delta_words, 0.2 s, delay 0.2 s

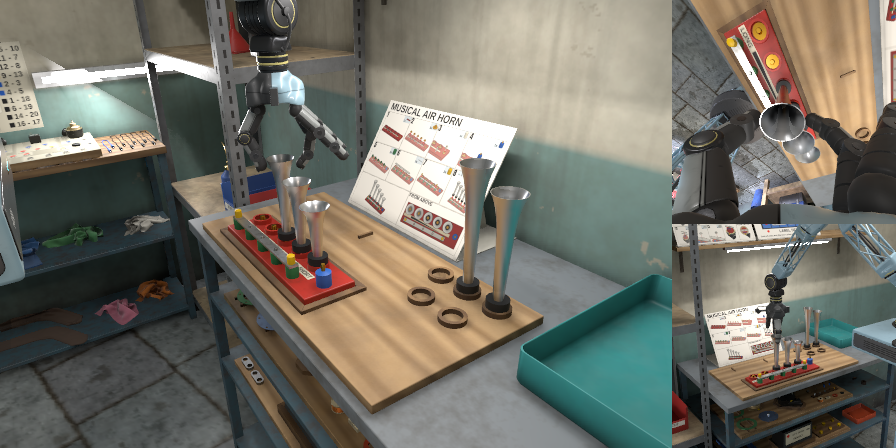R -125 295 964, 0 100 -1, 100 0 8, 58, tips 0 -42 176, 30 125 157, 0 40 178, -30 125 157. Base. Camera 523, -2 42 91, 100 4 0

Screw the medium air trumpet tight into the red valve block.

R left 2 away 2 ccw 48 open 1t500500500i500499500m500500500r500499500
